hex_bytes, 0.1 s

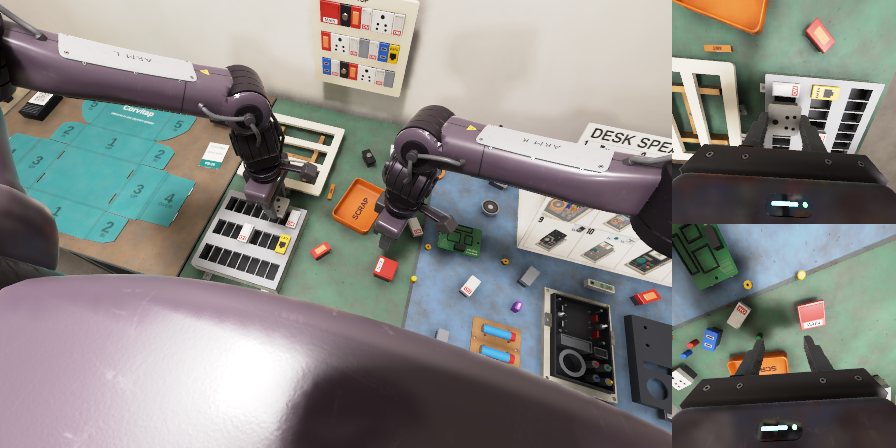R 119 625 299, 0 100 0, -54 0 -84, 56. L -133 614 366, 0 100 0, -30 0 -95, 44. Base. Camera 715, 0 89 46, 100 0 0

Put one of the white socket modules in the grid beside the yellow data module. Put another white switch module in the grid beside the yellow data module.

8008008008008008007E87F780281B800800800B16800800800
